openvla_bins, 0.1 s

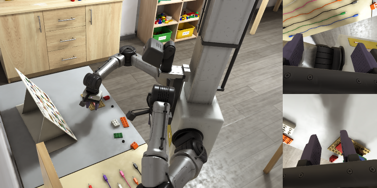R -272 65 1539, -11 75 65, -97 -22 9, 39. L 49 141 1017, -12 76 63, -3 -64 77, 94. Base. Camera 1182, 11 -76 -64

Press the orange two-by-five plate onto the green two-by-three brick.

131 147 120 131 112 115 107 128 128 128 128 128 128 255 128 128 128
